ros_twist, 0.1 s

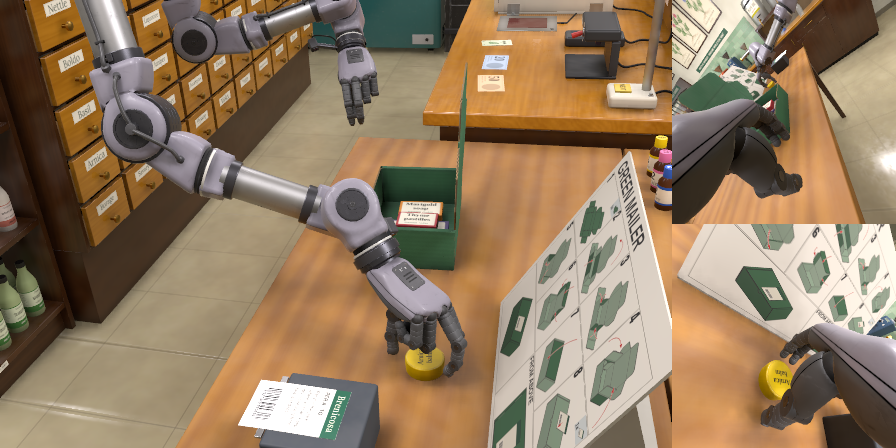R 465 -540 864, -4 -19 -98, 79 -61 8, 76, tips 15 2 125, 25 92 126, 5 92 125, -11 40 66, -27 38 60. L 426 127 959, 9 -17 -98, 1 99 -17, 50, tips 15 -14 124, 23 -79 125, 5 -79 125, -11 -40 66, -27 -38 60. Base. Camera 352 -1289 1504, 1 87 -49, 100 -5 -6

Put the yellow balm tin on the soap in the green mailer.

right_twist: {linear: {x: 0.000, y: -0.001, z: -0.016}, angular: {x: 0.00, y: 0.00, z: 0.00}}
right_gripper: {position: 0.075}
right_thumb: {thumb_x: 0.000, thumb_y: 0.000, thumb_z: 0.000}
right_index: {index_x: 0.000, index_y: 0.000, index_z: 0.000}
right_middle: {middle_x: 0.000, middle_y: 0.000, middle_z: 0.000}
right_ring: {ring_x: 0.000, ring_y: 0.000, ring_z: 0.000}
right_little: {little_x: 0.000, little_y: 0.000, little_z: 0.000}
left_twist: {linear: {x: 0.000, y: 0.000, z: 0.000}, angular: {x: 0.00, y: 0.00, z: 0.00}}
left_gripper: {position: 0.050}
left_thumb: {thumb_x: 0.000, thumb_y: 0.000, thumb_z: 0.000}
left_index: {index_x: 0.000, index_y: 0.000, index_z: 0.000}
left_middle: {middle_x: 0.000, middle_y: 0.000, middle_z: 0.000}
left_ring: {ring_x: 0.000, ring_y: 0.000, ring_z: 0.000}
left_little: {little_x: 0.000, little_y: 0.000, little_z: 0.000}
cmd_vel: {linear: {x: 0.000, y: 0.000}, angular: {z: 0.00}}
